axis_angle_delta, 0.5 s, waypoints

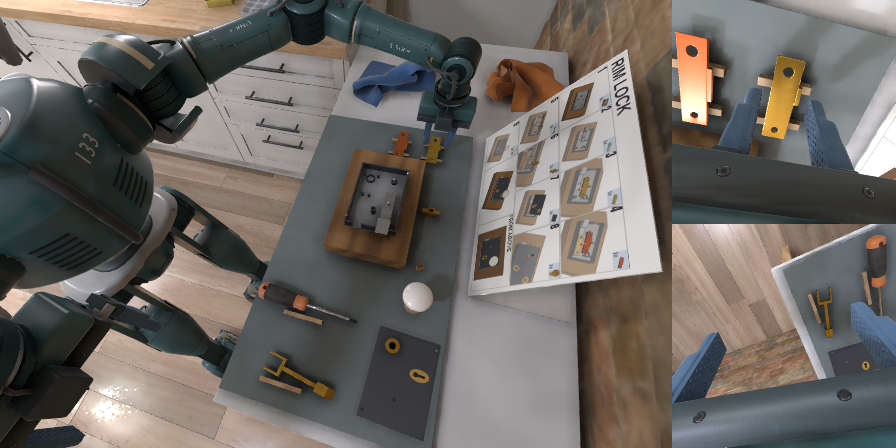R 329 -145 296, 0 1 -100, 0 100 1, 110. L 514 524 54, -1 1 -100, 99 17 -1, 39. Base. Camera 577 -42 656, -27 39 -88, 89 44 -7

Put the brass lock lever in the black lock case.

left position: 0.1 0.0 -1.7; rotation: 0.40 0.01 0.92 0.1; gripper: 4.0
base: 0.0 0.0 0.0
